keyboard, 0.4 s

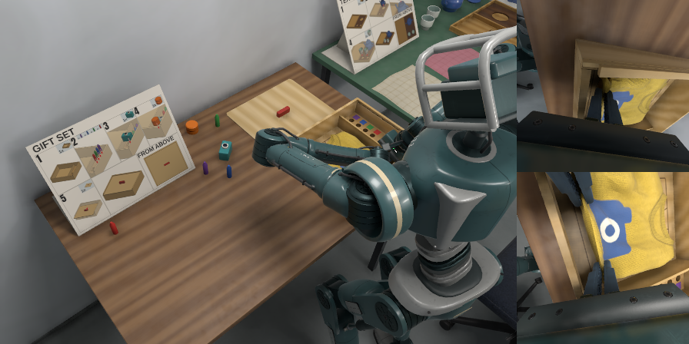R 399 1125 986, -38 91 15, -60 -37 71, 6. L 317 1123 910, -6 91 40, -60 -36 72, 7. Base. Camera 1172, 0 76 64, 100 -1 0

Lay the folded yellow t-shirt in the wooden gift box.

R> z20 L> z20
